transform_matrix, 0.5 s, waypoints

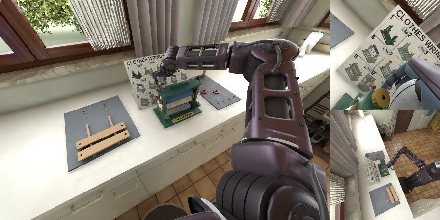R 576 -252 207, 0 -1 -100, 100 3 0, 18, tips 12 17 104, 14 59 105, 6 36 57, -8 33 52, -18 33 46. Base. Head -28 46. Camera 122 -42 560, 61 -32 -72, -47 -88 0
matrix: -0.029 1.000 -0.005 0.576 1.000 0.029 -0.007 -0.252 -0.007 -0.005 -1.000 0.207; gripper: 0.018; thumb: 0.012 0.017 0.104; index: 0.014 0.059 0.105; middle: 0.006 0.036 0.057; ring: -0.008 0.033 0.052; little: -0.018 0.033 0.046
base: 0.000 0.000 0.000
head: -0.487 0.803

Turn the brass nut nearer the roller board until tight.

matrix: -0.742 0.670 0.001 0.576 0.670 0.742 -0.002 -0.252 -0.002 0.000 -1.000 0.207; gripper: 0.013; thumb: 0.013 0.021 0.104; index: 0.013 0.055 0.105; middle: 0.005 0.036 0.062; ring: -0.009 0.034 0.056; little: -0.018 0.033 0.049
